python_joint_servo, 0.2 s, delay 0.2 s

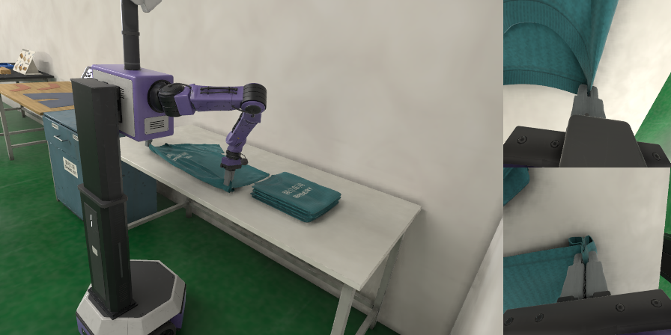R joints 111 57 29 120 -76 -61 -19, 344 -284 44, -16 0 -99, -99 0 16, 7. L joints 61 83 86 115 -78 -83 -31, 344 375 44, -16 0 -99, -99 0 16, 3. Torso joints 830. Base. Camera -655 -1222 696, 72 58 -38, 65 -75 9
right.servo_j([1.944, 1.001, 0.500, 2.092, -1.326, -1.063, -0.336])
right.gripper.move(0.007)
left.servo_j([1.073, 1.441, 1.499, 2.008, -1.369, -1.455, -0.547])
left.gripper.move(0.003)
torso.move(0.830)
base.move(0.000, 0.000, 0.000)

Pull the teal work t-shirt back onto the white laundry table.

right.servo_j([1.911, 0.997, 0.480, 2.103, -1.296, -1.070, -0.346])
left.servo_j([1.055, 1.449, 1.464, 2.015, -1.343, -1.479, -0.543])
left.gripper.move(0.000)
torso.move(0.827)
base.move(0.000, 0.000, 0.001)
